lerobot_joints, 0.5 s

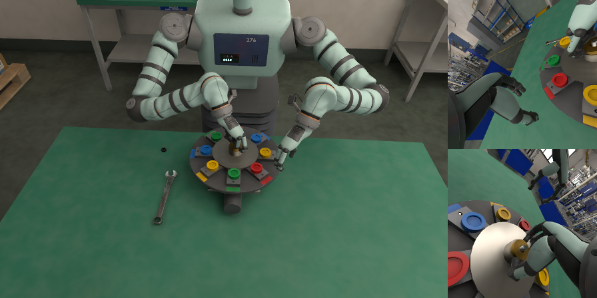R joints 57 30 -44 123 77 -110 75, 427 0 124, -1 1 -100, 77 64 0, 25, tips 14 13 91, 13 63 92, 6 37 53. L joints 57 51 -30 112 92 -97 49, 522 144 174, 0 0 -100, -79 61 0, 48, tips 13 -9 105, 17 -70 105, 4 -69 105. Torso joints 218. Base. Camera 1142 18 822, -71 -6 -70, -7 100 -1
{"right_j1.pos": 57.1, "right_j2.pos": 30.5, "right_j3.pos": -44.2, "right_j4.pos": 123.1, "right_j5.pos": 76.6, "right_j6.pos": -110.1, "right_j7.pos": 74.9, "right_grip.pos": 30, "right_thumb_x.pos": 13.7, "right_thumb_y.pos": 13.1, "right_thumb_z.pos": 91.3, "right_index_x.pos": 13.4, "right_index_y.pos": 63.2, "right_index_z.pos": 92.1, "right_middle_x.pos": 5.6, "right_middle_y.pos": 37.4, "right_middle_z.pos": 52.9, "left_j1.pos": 57.5, "left_j2.pos": 51.4, "left_j3.pos": -30.2, "left_j4.pos": 111.9, "left_j5.pos": 92.3, "left_j6.pos": -96.6, "left_j7.pos": 49.0, "left_grip.pos": 59, "left_thumb_x.pos": 12.8, "left_thumb_y.pos": -9.2, "left_thumb_z.pos": 104.6, "left_index_x.pos": 17.5, "left_index_y.pos": -69.6, "left_index_z.pos": 105.4, "left_middle_x.pos": 3.6, "left_middle_y.pos": -69.1, "left_middle_z.pos": 105.1, "t1.pos": 218.4, "forward.pos": 0.0, "left.pos": 0.0, "turn_left.pos": 0.0}

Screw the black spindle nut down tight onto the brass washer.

{"right_j1.pos": 60.9, "right_j2.pos": 35.5, "right_j3.pos": -40.2, "right_j4.pos": 126.9, "right_j5.pos": 86.7, "right_j6.pos": -111.6, "right_j7.pos": 74.3, "right_grip.pos": 41, "right_thumb_x.pos": 13.1, "right_thumb_y.pos": 7.7, "right_thumb_z.pos": 91.2, "right_index_x.pos": 12.3, "right_index_y.pos": 70.2, "right_index_z.pos": 92.0, "right_middle_x.pos": 5.7, "right_middle_y.pos": 36.9, "right_middle_z.pos": 60.9, "left_j1.pos": 57.6, "left_j2.pos": 51.4, "left_j3.pos": -30.3, "left_j4.pos": 112.0, "left_j5.pos": 92.3, "left_j6.pos": -96.7, "left_j7.pos": 49.2, "left_grip.pos": 58, "left_thumb_x.pos": 12.7, "left_thumb_y.pos": -9.5, "left_thumb_z.pos": 104.6, "left_index_x.pos": 17.7, "left_index_y.pos": -69.6, "left_index_z.pos": 105.4, "left_middle_x.pos": 3.9, "left_middle_y.pos": -69.3, "left_middle_z.pos": 105.1, "t1.pos": 218.4, "forward.pos": 0.0, "left.pos": 0.0, "turn_left.pos": 0.0}
